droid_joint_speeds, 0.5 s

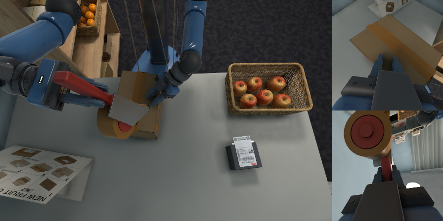R joints 7 41 79 77 -94 123, 673 -75 535, 18 96 -23, -98 19 5, 26. L joints -9 10 89 39 -72 -59, 560 5 212, 31 -65 -69, -90 -43 -1, 30. Torso joints 824. Base. Camera 820 75 879, -30 -2 -95, 3 100 -3

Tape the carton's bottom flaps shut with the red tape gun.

[-0.06, 0.26, -1.02, -0.34, 0.28, -1.03, 1.00, 0.00, 0.00, 0.00, 0.00, 0.00, 0.00, 0.69, 0.000, 0.000, 0.000, 0.000]
